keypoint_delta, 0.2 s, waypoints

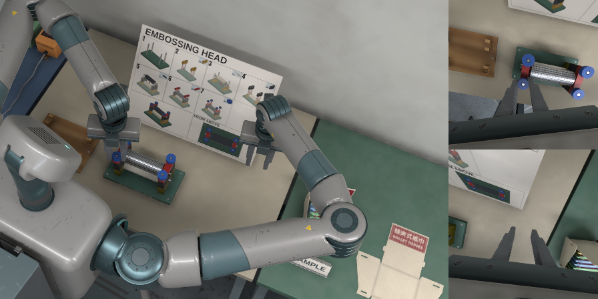R 246 1506 826, -1 100 0, 98 1 -18, 38. L -141 1498 822, 0 100 0, 100 0 -4, 25. Base. Camera 1617, 9 86 49, 99 -10 0

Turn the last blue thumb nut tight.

R500500500 L500500500472499490530499512 B500500500
